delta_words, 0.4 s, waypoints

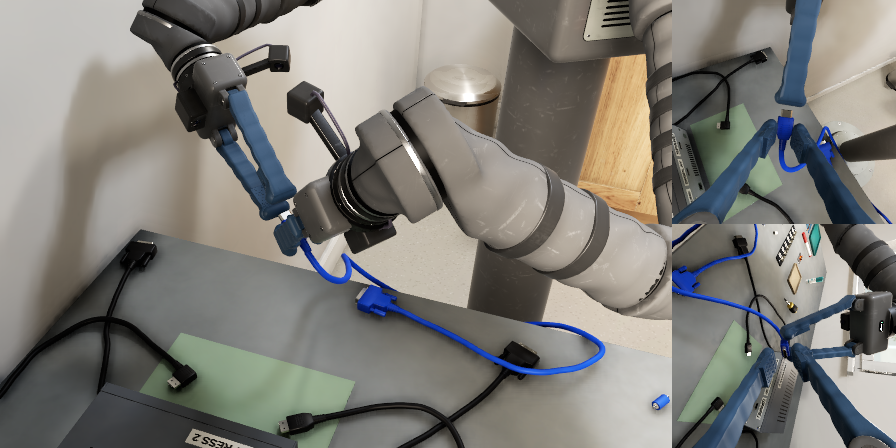R -64 457 619, 50 47 -73, 27 -88 -39, 20. L -34 471 576, -38 74 55, 82 0 57, 18. Camera 664, 0 62 78, 100 0 0

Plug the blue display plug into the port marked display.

R right 10 down 9 near 15 L right 0 tipaway 0 close 18
